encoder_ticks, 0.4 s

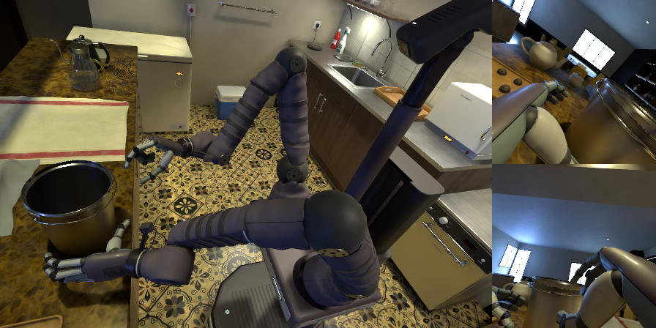R joints 23 3 19 146 -29 -63 17, 574 -180 1155, 74 52 -43, 56 -12 82, 30, tips 15 10 140, 15 74 141, 7 35 80, -9 32 70, -22 32 62. L joints -21 34 0 116 1 -37 59, 686 -45 1072, 41 -86 -31, -90 -43 0, 114, tips 15 46 123, 21 -130 126, 4 -130 126, -13 -130 123, -31 -130 104. Torso joints 535. Camera 525 395 1690, -33 -70 -64, -94 28 18
2306,2085,2267,3710,1722,1330,2244,30,15,10,140,15,74,141,7,35,80,-9,32,70,-22,32,62,1814,2430,2047,3364,2061,1628,2717,114,15,46,123,21,-130,126,4,-130,126,-13,-130,123,-31,-130,104,535

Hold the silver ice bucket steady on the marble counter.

2306,2085,2267,3710,1721,1329,2244,30,14,10,140,15,74,141,7,35,79,-9,32,70,-22,32,62,1774,2487,2042,3289,2119,1644,2687,114,15,44,125,21,-128,129,4,-129,127,-13,-128,124,-31,-128,106,535
